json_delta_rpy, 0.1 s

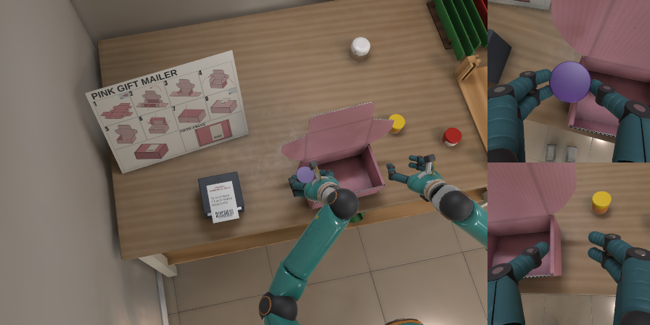R 549 -255 955, 72 -3 -70, -12 -99 -8, 50, tips 0 -34 146, 12 33 147, -12 33 147. L 612 11 944, 58 4 -81, 6 -100 0, 44, tips 0 34 145, 12 -29 146, -12 -26 146. Base. Camera 308 310 2146, 32 -12 -94, -35 -94 0

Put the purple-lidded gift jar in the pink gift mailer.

{"left": {"position": {"x": -2.4, "y": -26.1, "z": 0.2}, "rotation": {"roll": 0.0, "pitch": 0.1, "yaw": -2.4}, "grip": 0.23}}
